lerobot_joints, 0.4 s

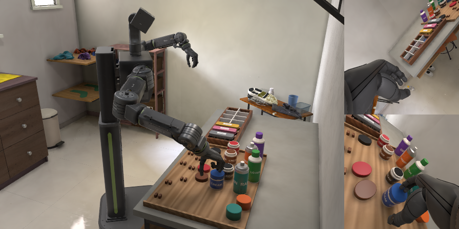R joints 96 112 -107 77 124 -57 -63, 290 -655 90, 0 0 -100, 97 26 0, 63, tips 12 2 104, 20 77 105, 5 77 105, -8 33 53, -18 33 48. L joints 141 87 -123 114 -69 70 163, 429 331 274, 0 0 -100, -71 71 0, 15, tips 13 -25 105, 20 -53 105, 5 -54 105, -9 -34 55, -18 -33 50. Torso joints 685. Base. Camera -16 -1639 734, 15 92 -37, 99 -16 0
{"right_j1.pos": 95.9, "right_j2.pos": 112.2, "right_j3.pos": -107.1, "right_j4.pos": 77.2, "right_j5.pos": 123.6, "right_j6.pos": -56.8, "right_j7.pos": -63.1, "right_grip.pos": 78, "right_thumb_x.pos": 12.2, "right_thumb_y.pos": 1.8, "right_thumb_z.pos": 104.3, "right_index_x.pos": 20.1, "right_index_y.pos": 76.9, "right_index_z.pos": 105.4, "right_middle_x.pos": 5.3, "right_middle_y.pos": 76.9, "right_middle_z.pos": 105.4, "right_ring_x.pos": -8.4, "right_ring_y.pos": 33.4, "right_ring_z.pos": 53.2, "right_little_x.pos": -17.7, "right_little_y.pos": 32.6, "right_little_z.pos": 48.2, "left_j1.pos": 141.1, "left_j2.pos": 86.9, "left_j3.pos": -122.6, "left_j4.pos": 114.3, "left_j5.pos": -69.1, "left_j6.pos": 69.9, "left_j7.pos": 162.8, "left_grip.pos": 19, "left_thumb_x.pos": 13.0, "left_thumb_y.pos": -25.4, "left_thumb_z.pos": 104.7, "left_index_x.pos": 19.9, "left_index_y.pos": -53.1, "left_index_z.pos": 105.3, "left_middle_x.pos": 5.1, "left_middle_y.pos": -53.6, "left_middle_z.pos": 105.1, "left_ring_x.pos": -8.6, "left_ring_y.pos": -34.2, "left_ring_z.pos": 55.4, "left_little_x.pos": -18.2, "left_little_y.pos": -33.0, "left_little_z.pos": 49.7, "t1.pos": 684.5, "forward.pos": 0.0, "left.pos": 0.0, "turn_left.pos": 0.0}

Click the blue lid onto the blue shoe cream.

{"right_j1.pos": 99.1, "right_j2.pos": 111.5, "right_j3.pos": -113.9, "right_j4.pos": 74.6, "right_j5.pos": 126.1, "right_j6.pos": -54.7, "right_j7.pos": -67.1, "right_grip.pos": 78, "right_thumb_x.pos": 12.3, "right_thumb_y.pos": 2.0, "right_thumb_z.pos": 104.4, "right_index_x.pos": 20.0, "right_index_y.pos": 76.4, "right_index_z.pos": 105.3, "right_middle_x.pos": 5.2, "right_middle_y.pos": 77.1, "right_middle_z.pos": 105.4, "right_ring_x.pos": -8.4, "right_ring_y.pos": 33.4, "right_ring_z.pos": 55.7, "right_little_x.pos": -17.8, "right_little_y.pos": 32.7, "right_little_z.pos": 49.9, "left_j1.pos": 140.9, "left_j2.pos": 86.5, "left_j3.pos": -122.8, "left_j4.pos": 114.5, "left_j5.pos": -69.3, "left_j6.pos": 69.4, "left_j7.pos": 163.1, "left_grip.pos": 19, "left_thumb_x.pos": 12.4, "left_thumb_y.pos": -24.9, "left_thumb_z.pos": 104.0, "left_index_x.pos": 20.1, "left_index_y.pos": -53.4, "left_index_z.pos": 105.3, "left_middle_x.pos": 5.0, "left_middle_y.pos": -53.6, "left_middle_z.pos": 105.1, "left_ring_x.pos": -8.6, "left_ring_y.pos": -34.3, "left_ring_z.pos": 54.8, "left_little_x.pos": -18.0, "left_little_y.pos": -33.1, "left_little_z.pos": 49.8, "t1.pos": 685.5, "forward.pos": 0.0, "left.pos": 0.0, "turn_left.pos": 0.0}
